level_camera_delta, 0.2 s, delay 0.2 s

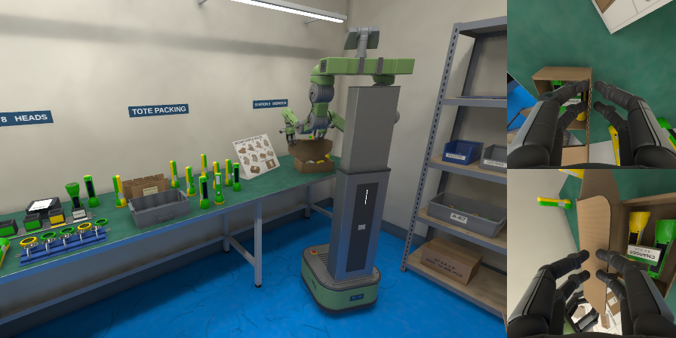R 506 381 1945, -13 71 70, 13 71 -69, 8, tips 18 -10 146, 18 14 148, -18 14 148, -18 -10 147. L 310 454 1978, 17 98 3, -18 0 98, 6, tips 19 11 146, 18 -11 147, -18 -12 147, -18 11 147. Base. Camera 654, 0 32 95, 100 1 0

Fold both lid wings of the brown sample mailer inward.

R499546500496501499498t500500500i500498499m500497498r500500500 L499500501500500500501t500500500i500500500m500501500r500500500
